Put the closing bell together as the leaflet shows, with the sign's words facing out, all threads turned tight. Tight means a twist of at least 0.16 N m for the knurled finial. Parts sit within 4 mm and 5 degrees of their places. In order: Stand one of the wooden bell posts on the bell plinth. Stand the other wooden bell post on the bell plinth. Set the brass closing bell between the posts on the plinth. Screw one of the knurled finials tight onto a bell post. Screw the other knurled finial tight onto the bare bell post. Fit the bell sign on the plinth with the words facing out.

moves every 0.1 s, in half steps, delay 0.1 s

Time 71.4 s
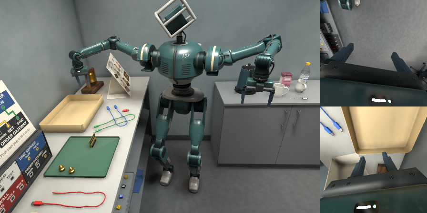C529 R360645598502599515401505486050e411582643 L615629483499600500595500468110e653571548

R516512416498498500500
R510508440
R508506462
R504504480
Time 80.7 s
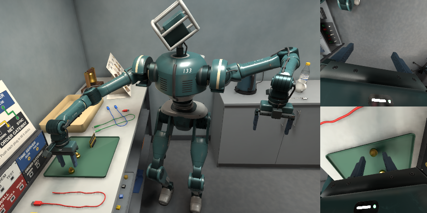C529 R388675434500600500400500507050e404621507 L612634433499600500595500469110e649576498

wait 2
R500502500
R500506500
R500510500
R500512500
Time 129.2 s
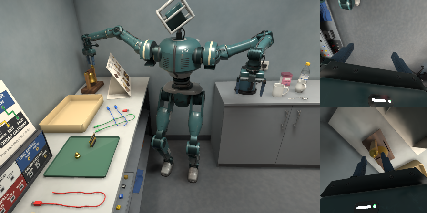C529 R349632692500600503590501456041e422566673 L617629511499600500595500469110e654571576

R512488460500446500500
R512498452500442498500
R512502448500442498509
R514506448500440500500e514494512
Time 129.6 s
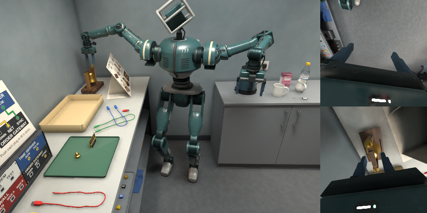C529 R351629683500600503600500494041e425562674 L617629511500600500595500469110e654571576

R516508446500440500500
R516510442500442500500
R514512442500442498500
R516514440500442498500
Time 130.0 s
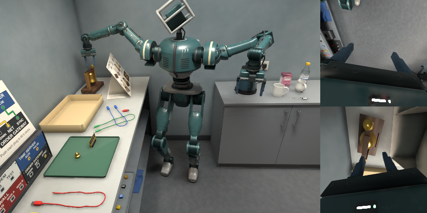C529 R354631671499600503592500539050e428560675 L617629511500600500595500469110e654571576

R516516438498442498500
R516514438498442500500
R518516436500442500500e496510504
R518518436500442500500
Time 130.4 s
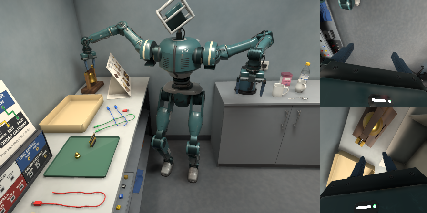C529 R357635657500600502566499575050e428561676 L617629511500600500595500469110e654571576

R518520432500442500500
R518520430500444498500
R520520428500444498500
R520520424498444500500
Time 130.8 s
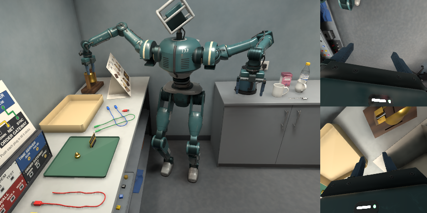C529 R361639642500600502527498596050e425563675 L617629511499600500595500469110e654571576

R522522420498446500500
R522522420500450500500e472522484
R522522418500456500500
R520518424500472500500
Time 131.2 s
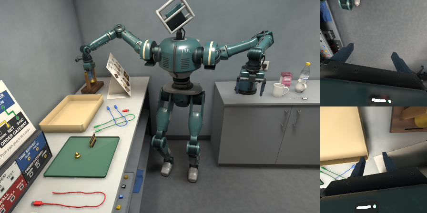C529 R366644624500600502487498599050e419567671 L617629511499600500595500469110e654571576

R516516438500486500500
R510510460
R508504476
R504502490
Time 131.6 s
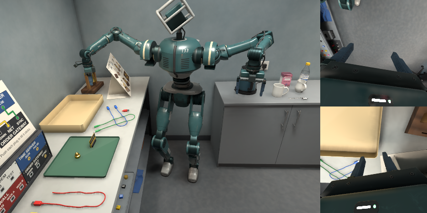C529 R369647613499600502477498597050e415569667 L617629511500600500595500469110e654571576

hold
R500500500
hold
hold
hold
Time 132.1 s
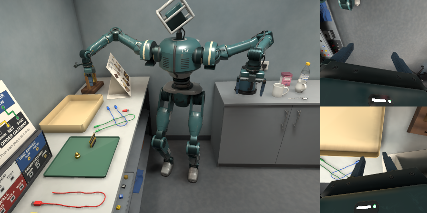C529 R369647612499600502477498597050e415570667 L617629511499600500595500469110e654571576

hold
R498500500
R498502500
hold
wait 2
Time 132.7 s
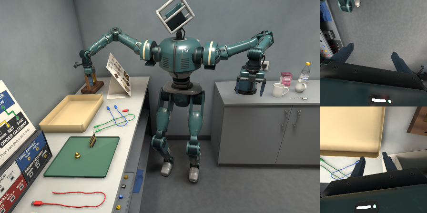C529 R369647612499600501477498597050e415570667 L617629511499600500595500469110e654571576

B502501500
B510507500
R500500498 B521514500
B527518500
B523515500
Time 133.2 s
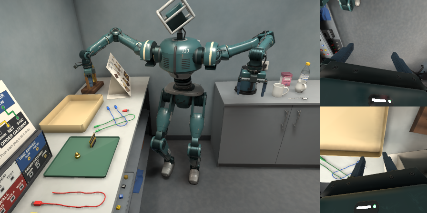C529 R371647605500600501477499597050e417570658 L619628504500600500595500469110e657571567

B511508500
B510505500
B518508500
B527511500
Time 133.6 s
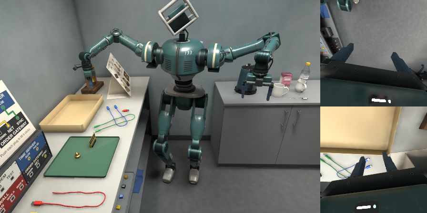C529 R373647598499600501477499597050e419570651 L620628497500600499595500469110e658571560

B525511500
B515506500
B511504500
B518506500
